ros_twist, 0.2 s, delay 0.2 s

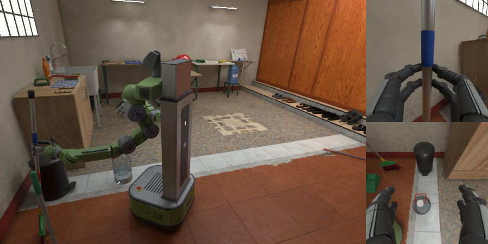R 547 -222 713, 49 45 -74, 67 -74 0, 126, tips 18 -74 147, 18 74 147, -18 74 147, -18 -74 147. L 556 520 730, 99 12 10, 13 -98 -12, 14, tips 18 15 146, 18 -15 146, -18 -15 146, -18 16 145. Base. Camera -627 1172 1347, 34 -86 -39, -92 -38 2

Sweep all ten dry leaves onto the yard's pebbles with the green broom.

right_twist: {linear: {x: 0.002, y: 0.003, z: 0.000}, angular: {x: 0.00, y: 0.00, z: 0.00}}
right_gripper: {position: 0.126}
right_thumb: {thumb_x: 0.000, thumb_y: 0.000, thumb_z: 0.000}
right_index: {index_x: 0.000, index_y: 0.000, index_z: 0.000}
right_middle: {middle_x: 0.000, middle_y: 0.000, middle_z: 0.000}
right_ring: {ring_x: 0.000, ring_y: 0.000, ring_z: 0.000}
left_twist: {linear: {x: 0.001, y: 0.002, z: -0.002}, angular: {x: 0.00, y: 0.00, z: 0.00}}
left_gripper: {position: 0.000}
left_thumb: {thumb_x: 0.000, thumb_y: 0.000, thumb_z: 0.000}
left_index: {index_x: 0.000, index_y: 0.000, index_z: 0.000}
left_middle: {middle_x: 0.000, middle_y: 0.000, middle_z: 0.000}
left_ring: {ring_x: 0.000, ring_y: 0.000, ring_z: 0.000}
cmd_vel: {linear: {x: -0.032, y: -0.045}, angular: {z: 0.00}}
